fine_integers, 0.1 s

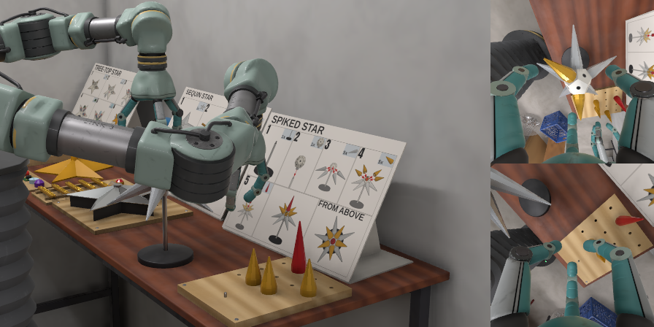R 521 -304 168, 10 29 -95, 14 -95 -27, 39, tips 0 -27 146, 24 14 147, -24 14 147. L 518 -67 237, 0 0 -100, 100 9 0, 114, tips 0 64 147, 56 -32 147, -56 -32 146. Base. Camera -465 -1342 595, 68 69 -25, 72 -70 0
52099,-30413,16751,-28456,-1782,-1691,3931,0,-2738,14616,2435,1438,14681,-2372,1353,14669,51760,-6744,23720,-21216,-23158,20,11358,0,6435,14704,5646,-3221,14665,-5640,-3234,14649,0,0,0

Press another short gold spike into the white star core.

53217,-34218,12451,-31090,-1191,-207,3908,0,-2755,14623,2391,1419,14637,-2399,1361,14678,53182,-8382,23583,-13530,-28382,5,11368,0,6403,14691,5688,-3242,14599,-5591,-3220,14652,4,4,-1
